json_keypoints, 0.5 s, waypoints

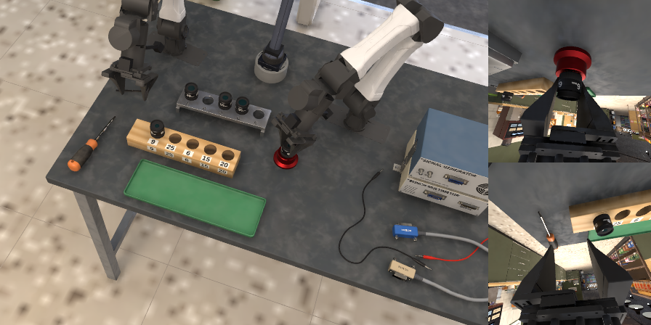R 357 -248 117, 53 9 -85, -16 99 1, 60. L 276 172 51, 49 -29 -82, 51 86 0, 37. Camera 1073 329 1181, -52 -18 -84, -43 90 8
{"right": {"points": [293.9, -258.9, 218.3, 363.6, -287.1, 116.6, 350.6, -208.2, 117.3]}, "left": {"points": [216.3, 206.8, 149.2, 290.0, 196.1, 50.9, 261.1, 147.1, 51.0]}}

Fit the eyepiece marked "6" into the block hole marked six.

{"right": {"points": [293.9, -258.9, 218.3, 363.6, -286.9, 116.5, 350.6, -208.1, 117.3]}, "left": {"points": [218.0, 205.1, 179.5, 288.8, 190.5, 80.9, 265.1, 150.1, 81.0]}}
